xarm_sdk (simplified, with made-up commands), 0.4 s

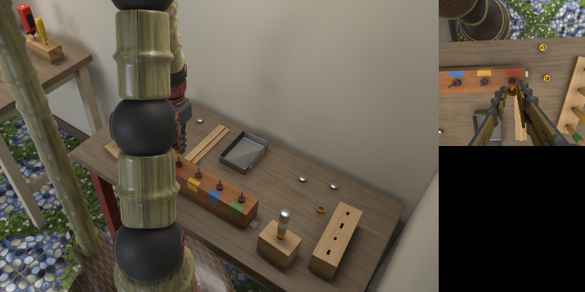R 349 374 973, -1 0 -100, -25 97 0, 21. Camera -124 -368 1871, 46 53 -72, 76 -65 1
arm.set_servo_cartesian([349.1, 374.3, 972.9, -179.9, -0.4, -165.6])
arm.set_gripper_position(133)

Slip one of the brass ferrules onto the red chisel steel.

arm.set_servo_cartesian([348.7, 373.6, 958.6, -179.9, -0.4, -165.6])
arm.set_gripper_position(0)
